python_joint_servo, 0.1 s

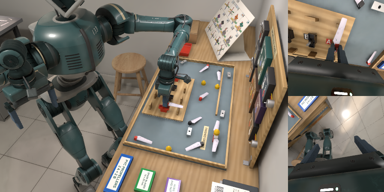R joints 133 78 -97 130 -60 110 -125, 280 -302 1059, 0 0 -100, 4 -100 0, 110. L joints 82 50 -91 118 83 -87 93, 392 185 843, -1 0 -100, 43 -90 0, 11. Torso joints 325. Base. Camera 910 -468 1589, -54 54 -65, 73 69 -3
right.servo_j([2.317, 1.354, -1.700, 2.271, -1.044, 1.914, -2.183])
right.gripper.move(0.110)
left.servo_j([1.440, 0.879, -1.585, 2.056, 1.449, -1.510, 1.631])
left.gripper.move(0.011)
torso.move(0.325)
base.move(0.000, 0.000, 0.000)

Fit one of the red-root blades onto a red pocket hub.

left.servo_j([1.424, 0.877, -1.593, 2.051, 1.431, -1.497, 1.647])
left.gripper.move(0.000)
